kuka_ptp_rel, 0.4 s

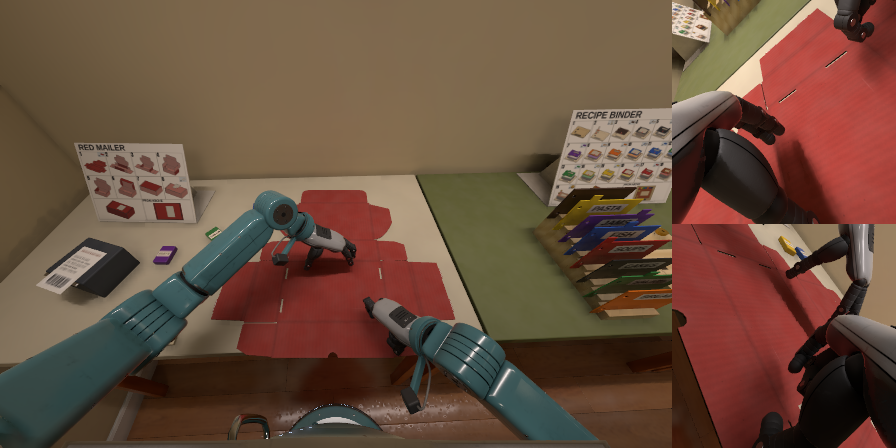R joints -3 32 -38 138 5 -68 19, 313 -98 27, 9 6 -99, 84 53 11, 29, tips 16 17 107, 16 78 107, 6 44 74. L joints 45 15 -45 87 57 -76 -35, 471 17 44, 0 3 -100, -18 98 3, 96, tips 15 11 123, 21 -104 125, 5 -104 126. Torso joints 331. Base. Head 0 48. Camera 139 0 565, 67 0 -74, 0 -100 0

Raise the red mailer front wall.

R: PTP_REL {A1 0.26, A2 -0.04, A3 0.07, A4 -0.29, A5 0.32, A6 0.01, A7 -0.06}
R: GRIP(29.1)
L: PTP_REL {A1 0.16, A2 -0.17, A3 0.01, A4 -0.60, A5 0.12, A6 0.09, A7 -0.30}
SET_base({forward -21.2, left 4.5, turn_left -0.25})
